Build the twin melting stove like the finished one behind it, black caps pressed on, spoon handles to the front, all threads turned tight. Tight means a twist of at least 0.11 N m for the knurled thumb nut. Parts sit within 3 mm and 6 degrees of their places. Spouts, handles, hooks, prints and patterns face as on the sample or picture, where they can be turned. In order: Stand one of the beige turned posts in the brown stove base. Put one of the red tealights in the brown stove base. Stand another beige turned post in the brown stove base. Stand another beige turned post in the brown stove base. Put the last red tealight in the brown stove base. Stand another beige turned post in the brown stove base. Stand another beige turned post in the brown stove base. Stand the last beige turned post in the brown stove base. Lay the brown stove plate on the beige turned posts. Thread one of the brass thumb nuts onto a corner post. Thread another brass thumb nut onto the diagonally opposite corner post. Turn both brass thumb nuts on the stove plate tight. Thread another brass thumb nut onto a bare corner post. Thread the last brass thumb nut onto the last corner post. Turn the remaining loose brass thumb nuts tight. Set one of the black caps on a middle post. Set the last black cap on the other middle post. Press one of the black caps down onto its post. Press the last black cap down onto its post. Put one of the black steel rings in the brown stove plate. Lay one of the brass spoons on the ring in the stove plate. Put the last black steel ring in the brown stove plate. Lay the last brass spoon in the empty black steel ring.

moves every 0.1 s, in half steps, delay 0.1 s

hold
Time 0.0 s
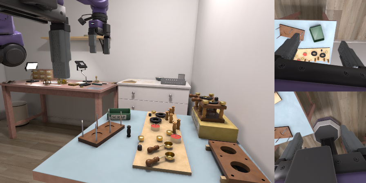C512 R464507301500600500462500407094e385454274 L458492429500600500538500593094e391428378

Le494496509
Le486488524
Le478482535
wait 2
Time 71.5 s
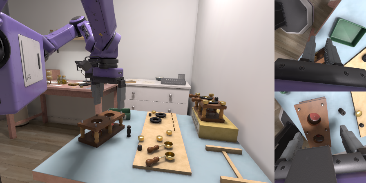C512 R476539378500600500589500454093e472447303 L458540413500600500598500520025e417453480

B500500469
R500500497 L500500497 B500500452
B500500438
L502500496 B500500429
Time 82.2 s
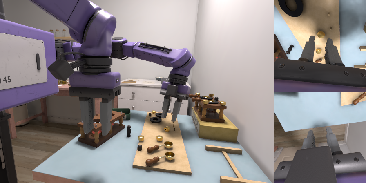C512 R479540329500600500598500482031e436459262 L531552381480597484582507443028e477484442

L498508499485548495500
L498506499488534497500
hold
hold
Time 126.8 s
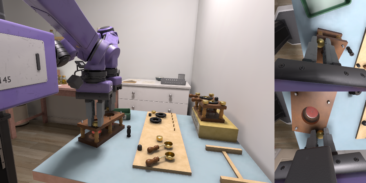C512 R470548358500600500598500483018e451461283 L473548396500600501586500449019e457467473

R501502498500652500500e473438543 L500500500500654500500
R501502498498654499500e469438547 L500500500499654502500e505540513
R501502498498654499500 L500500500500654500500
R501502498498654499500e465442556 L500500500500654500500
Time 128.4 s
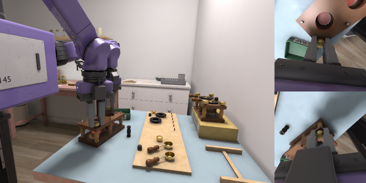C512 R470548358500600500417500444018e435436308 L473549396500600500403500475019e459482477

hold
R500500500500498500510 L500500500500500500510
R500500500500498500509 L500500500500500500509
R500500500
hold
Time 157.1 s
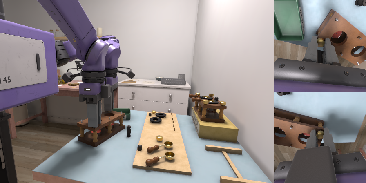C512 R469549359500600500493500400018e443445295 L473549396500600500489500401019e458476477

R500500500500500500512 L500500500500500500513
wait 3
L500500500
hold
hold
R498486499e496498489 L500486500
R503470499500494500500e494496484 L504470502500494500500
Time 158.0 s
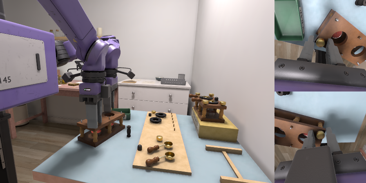C512 R469549359500600500493500400030e444445295 L473549396500600500488500401032e458476477

R526454501500462500500e505512471 L524456515500464500500
R553450505500424500500e520532467 L549450532500430500500
R578462508500390500500e538558469 L572462549500398500500
R591478509500374500500e549574476 L586478557499380502500
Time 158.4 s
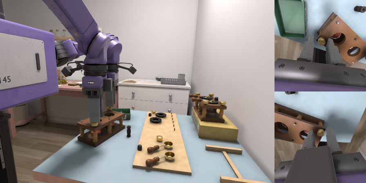C512 R471544359500600500502500400030e444447292 L475544397500600500497500400032e456474478

R592492510500368500500e551580486 L589490559499372502500
R591498509500366500500e549582494 L589496559502368501500
R587500507501366498500e544580501 L586498557502368501500
R587500507501364498500e540578505 L582500556503368499500
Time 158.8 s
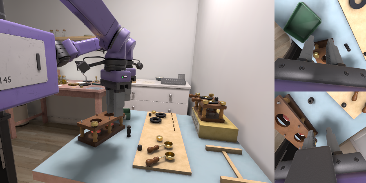C512 R486540360500600500571500429030e452459289 L490541407499600499564500423032e452472481

R585502507501364498500e536576512 L582500556503368499500
R586502509500364500500e534576522 L584500557503368499500
R586502509500366500500e530574530 L586500557500368500500
R588502510500366500500e526570539 L588502558500368500500
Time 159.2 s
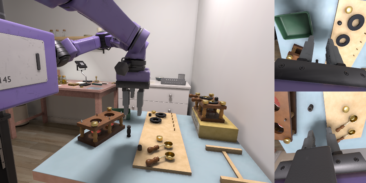C512 R500540361500600500600500496030e458471290 L503541416499600500599501485032e452470480

R591510509501366498500e525572547 L589510559501370498500
R590520511501368498500e520570556 L586522557501376498500
R571536509501386498500e517566550 L567534545501398498500
R548544507501410498500e510552536 L544542529500422500500
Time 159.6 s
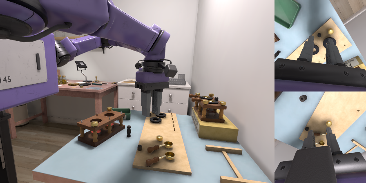C512 R514541363499600500577500563030e462482297 L517542425499600500584501554032e454468477

R523536502501444498500e507536519 L520534514500454500500
R510520502
L499506502501492498500
hold
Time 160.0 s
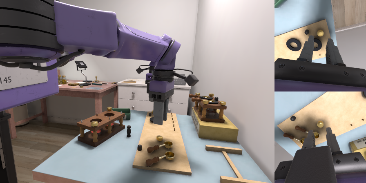C512 R520547363499600500546500589030e463489302 L522547429499600500561501579032e457468475

hold
L500500500
R500522500500500500500 L501524498
R499564497 L501564498
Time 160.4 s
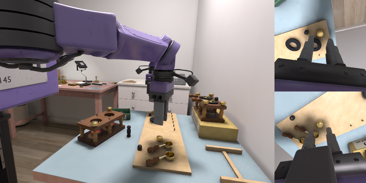C512 R520547364500600500546500589030e463490302 L522548429500600500560500580032e456468475

R499590497 L500590500
R501588498e501546503 L502588501e521532492
R502560501 L502560501e515526496
R499532502 L500530500
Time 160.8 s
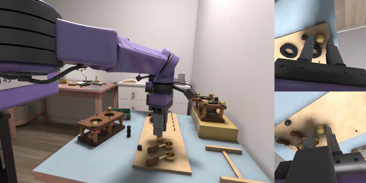C512 R520556363500600500546500589030e463495302 L522557429500600500560500580032e459472474

L498510499
hold
R498500499500500500478 L498500499500500500478
hold
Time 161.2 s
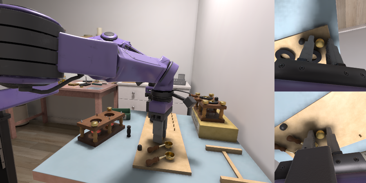C512 R520562364500600500546500589030e463497303 L523562429500600500560500580032e460474474

hold
hold
R500476500
R500436500
R491398500500494500500e498452486 L500478500
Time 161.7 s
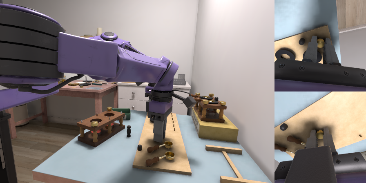C512 R520562363500600500546500589018e463497303 L522562429500600500560500580019e460474474

R473378501500482500500 L500438500
R443392500500470500500 L493398492500494500500
R409422502500460500500 L481376478500482500500e471448504
R381456500500456500500 L459390455500468500500
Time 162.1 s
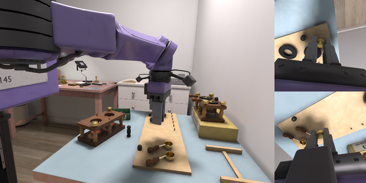C512 R517545364500600500539500592018e463489299 L523555429500600500560500580019e458471475

R368480500499452502500e485488433 L435422430502458501500
R363494500499452502500e484492440 L418456411501452503500
R362500502498450504500e486502449 L409482402501450503500
R362502502499450502500e487502457 L408494400499450502500
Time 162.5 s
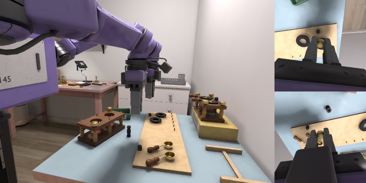C512 R498540364501600500516500599018e461485289 L514541420501600500543499590019e454462473

R360502503499450502500 L406498399499450502500
R360502503499452502500 L406500399499450502500
R362502502499456502500e491496481 L405500396499452502500e501448436
R376500502499462502500e494498489 L413500407500458500500e500456438
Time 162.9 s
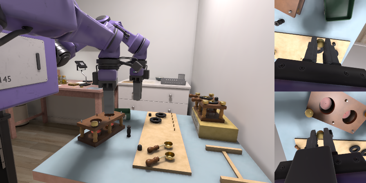C512 R477540364501600500489500599018e459484282 L500540404500600500517500599019e454453466

R396500500501470503500 L426500422500468500500
R427500501501480503500 L448502445498480499500
hold
L489502486497496501500
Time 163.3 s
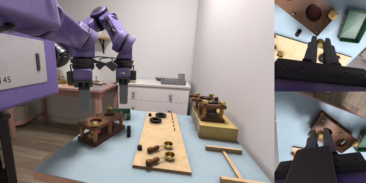C512 R459540364501600500471500596018e458484281 L488540391500600501497499600019e454447457

R495502502 L497500497
hold
hold
hold
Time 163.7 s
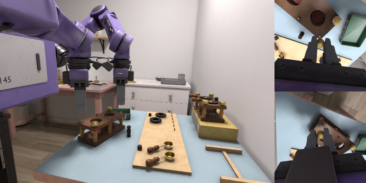C512 R457540365500600500469500595018e458484281 L486540389500600500495500600019e454446456

hold
R497504503 L500510500
R494512508 L501520498
R492522507 L501528498
R495532506 L501530498
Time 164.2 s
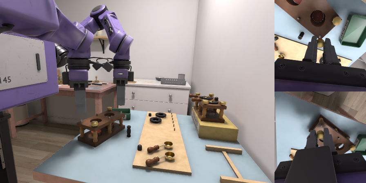C512 R457540365500600500469500595018e458484281 L486541389500600500495500600019e454446456

R497532503 L503528499
R499530502 L500526500
R500524500 L500522500
R500520500500508500500 L500520500500508500500
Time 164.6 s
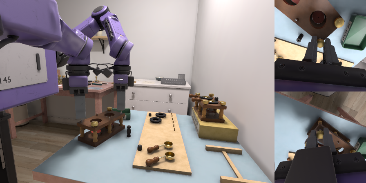C512 R456545366500600500469500595018e459487282 L486546389500600500495500600019e456447454

R500514500500546500500e501496503 L500514500500546500500e516526512
R500508500500592500500e498472504 L500508500500592500500e522542528
R498502499500628500500e495452506 L500504500500628500500e524554540
R500502500500646500500 L500504500500646500500
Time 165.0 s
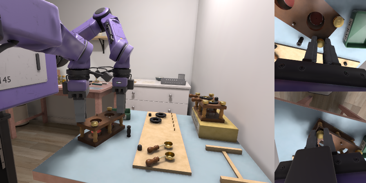C512 R456548366500600500480500598018e459486282 L486548389500600500506500600019e458450455

R500502500500650500500e490436511 L500504500498652499500e520558538
R500502500499652502500 L500504500498654499500
R500502500499652502500e488438516 L500504500498654499500e516558532
R500502500499652502500e485438517 L500504500500654500500
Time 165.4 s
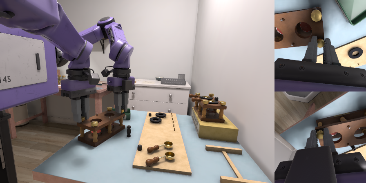C512 R456548366500600500562499578018e457476284 L486548389500600500581500559019e461459461

R500502500499654502500 L500504500500654500500
R498502499499654502500e480436524 L500504500500654500500e512554521
R498502499500654500500 L500504500498654499500
R498502499500652500500e476436528 L500504500498654499500
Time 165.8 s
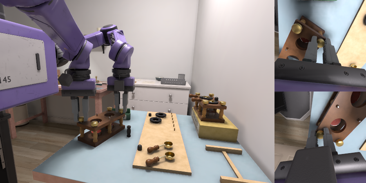C512 R456548366500600501599500517018e455466286 L486548389500600500600500490019e463467465

R498502499499652502500 L500504500498654499500
R498502499499652502500e470436537 L500504500500654500500e508548512
R498502499499654502500e465436541 L500504500500654500500
R498502499499654502500 L500504500500654500500
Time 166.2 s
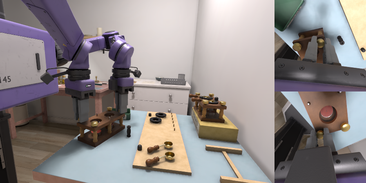C512 R456548366500600501572500430018e450455291 L486548389500600500551500414019e465473467

R498502499499652502500e458436549 L500504500500654500500
R498502499499652502500e453438553 L500504500500654500500
R498502499500652500500e452442557 L500504500500654500500
R500502500500652500500 L500502500500654500500
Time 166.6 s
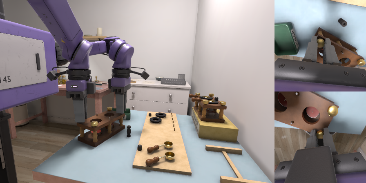C512 R456548366500600501496501400018e444445298 L486548389500600500471500404019e466480469

R500502500498652499500e444448564 L499502502498654499500e503542508
R500500500499646502500 L499502502498646499500
R500500500500608500500 L499502502500608500500
L499502502500562500500
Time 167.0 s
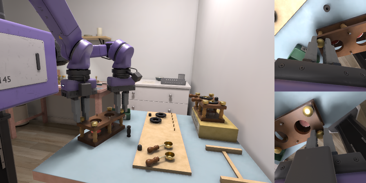C512 R456548366500600501424500435018e435436308 L486548388500600500410500457019e466486470

hold
hold
hold
hold
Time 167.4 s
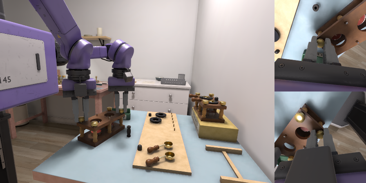C512 R456548366500600501409501458018e432434311 L486548389500600500401500483019e466488470

R501502498498500499510 L500502500502500501510
R501502498498500499509 L500502500502500501509
L500502500
R500500500500500500500
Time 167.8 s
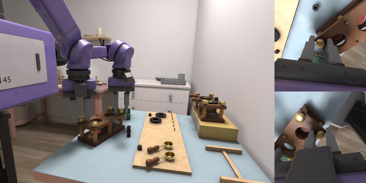C512 R456548366500600500409500458027e432434311 L486549389500600500401500483028e466488470

R500498500500476500500 L500500500500476500500
R499498502500430500500e531520466 L500500500500432500500e497490501
R500500500500388500500 L500500500500388500500
R500500500500360500500e558548437 L501498498500360500500
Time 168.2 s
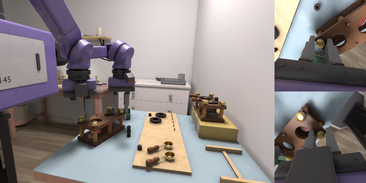C512 R456548366500600500414500448027e433435310 L486549389500600500404500473028e466487470

R501500498500352500500 L501500498500350500500
R500500500500348500500e557562438 L500498500500348500500e495464496
R500500500500348500500 L500498500500346500500
R500500500500348500500e549568446 L500498500500346500500e496466494
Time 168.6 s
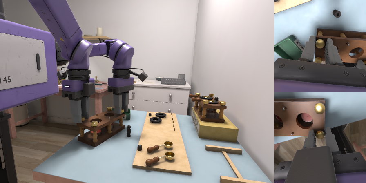C512 R456548366500600500475500403027e442442300 L486549389500600500451500413028e466481469

R500500500500348500500 L500500500500346500500
R500500500500348500500e541570455 L500500500500348500500
R500500500500348500500 L498500499500348500500
R500500500500348500500e534572465 L500498500502348501500e495460487
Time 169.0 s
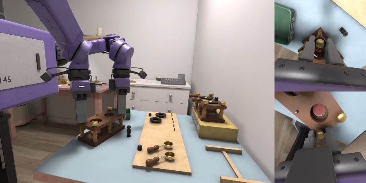C512 R456548366500600500555500417027e449453292 L486549389500600500532500405028e465476468

R500500500500348500500 L500498500502348501500
R500500500500348500500e527570471 L500498500501346503500
R500500500500348500500 L500498500500346500500
R500500500500348500500e521570479 L500498500500346500500e489454482
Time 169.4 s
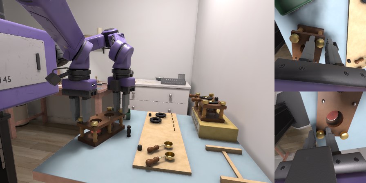C512 R456548366500600500597500475027e454464287 L486548389500600500587500450028e464469466

R500500500500346500500 L500500500500348500500
R500500500500346500500e517570483 L500500500500348500500e487454476
R500500500500346500500 L500500500500348500500
R500500500500348500500e510568487 L500498500500348500500e484448468
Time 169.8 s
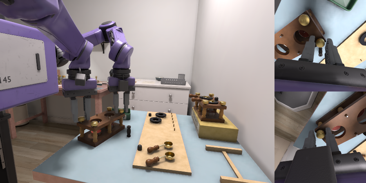C512 R456548366500600500577500563027e457474284 L486548389500600500591500540028e462461462

R498500499500348500500 L498498499499346502500
R498500499502348501500e507568490 L500498500499346502500e481446460
R500500500501372498500 L500500500502372501500
R500500500501416498500 L500500500502416501500
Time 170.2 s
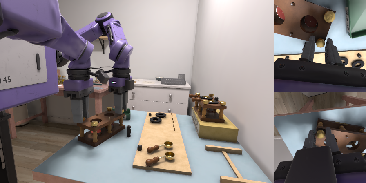C512 R456548366500600500505500600027e459484283 L486548389500600500531500595028e459452457

L500500500
R500500500500488500500
R499500502500498500482 L499498502498498499481
hold
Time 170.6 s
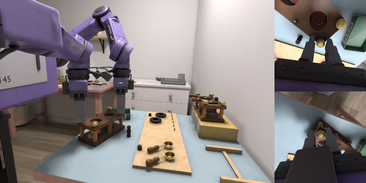C512 R456548366501600500469500595027e459489282 L486548389500600501495499600028e458448453

R500500500
hold
R500500500500524500500 L500500500500524500500e507514510
R500500500500566500500e498478499 L500500500500566500500
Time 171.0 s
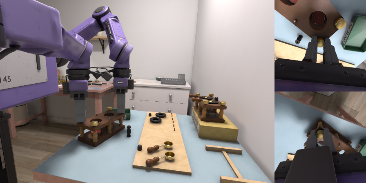C512 R456548366501600500469500595018e459489282 L486548389500600500495500600019e457448454

R500500500500606500500 L501500498500606500500
R500500500500632500500e494450504 L500500500500632500500e520552538
R500500500500640500500 L500500500500640500500
R500500500500642500500e491442509 L500500500500642500500e519556535
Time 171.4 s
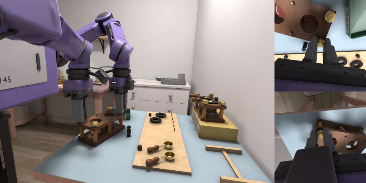C512 R456548366500600500522500597018e459483283 L486548389500600500547500588019e460453457

R500500500500644500500 L500500500500644500500
R500502500500644500500e488440512 L500500500500644500500
R500502500500644500500 L500500500498644499500
R500502500500644500500e483442517 L500500500500644500500e511550523
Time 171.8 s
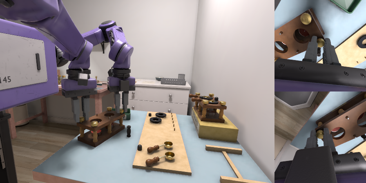C512 R456548366500600500585500553018e457474284 L486548389500600500596500529019e462461463

R500502500500644500500 L500500500500644500500
R500502500500644500500e480442524 L500500500500644500500
R500502500500644500500 L500500500499642502500
R500502500500644500500e477440527 L500500500500642500500e508544517
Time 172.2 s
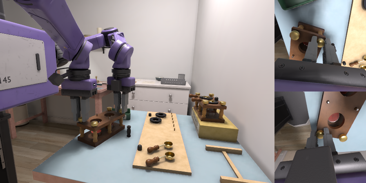C512 R456548366500600500597500478018e454464287 L486548389500600500588500453019e464469466

R500502500500644500500 L500500500500644500500
R500502500499644502500e469440534 L500500500498644499500
R500502500499642502500 L500500500499644502500
R500502500500644500500e463440542 L500500500499644502500
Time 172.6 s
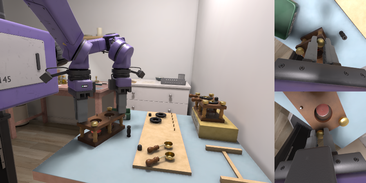C512 R456548366500600500561500421018e450454292 L486548389500600500538500408019e465475468

R500502500498644499500 L500500500500644500500e504540511
R500502500498644499500 L500500500498644499500
R500502500500644500500e451444552 L500500500498644499500
R500502500500642500500 L500500500498644499500
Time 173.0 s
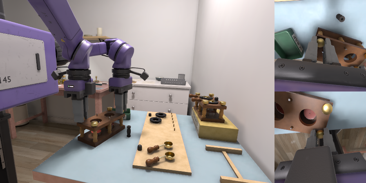C512 R456548366500600500487500401018e443444299 L486548389500600500462500408019e466481469

R501502498500620500500 L500500500500620500500
R501502498498578499500 L500500500499578502500
hold
hold
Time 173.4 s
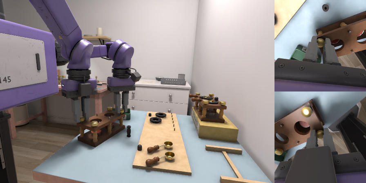C512 R456548366500600501425500433018e436437307 L486548389500600500411500455019e466486470

R501502498500502500500
hold
R500502500500498500510 L500500500500500500510
R500502500500498500509 L500500500500500500509
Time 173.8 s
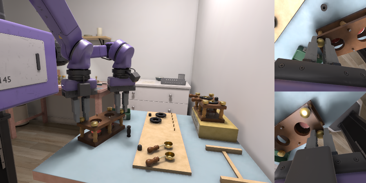C512 R456548366500600500423500436018e435436308 L486548389500600500410500457019e466486470

hold
hold
R498498499500492500500e506504492 L500500500500494500500
R498498499500456500500e523516475 L500500500500456500500e500496500
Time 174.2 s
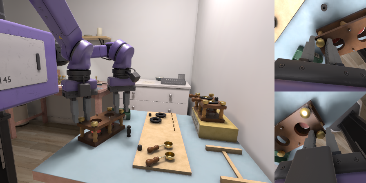C512 R456548366500600500424500435027e435436308 L486548389500600500410500457028e466486470

R498500499500412500500 L500500500500414500500
R500500500500378500500e549546448 L500500500500378500500
R500500500500362500500 L498500499500364500500
R502500501500358500500e549560446 L498500499500358500500e496468494
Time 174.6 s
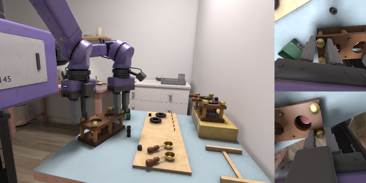C512 R456548366500600500459500409027e440440303 L486548389500600500437500423028e466484470

R500500500500358500500 L498500499502356501500
R500500500500358500500e544566452 L500500500502356501500
R500500500500356500500 L500500500500356500500e495464491
R500500500500356500500 L500500500500356500500
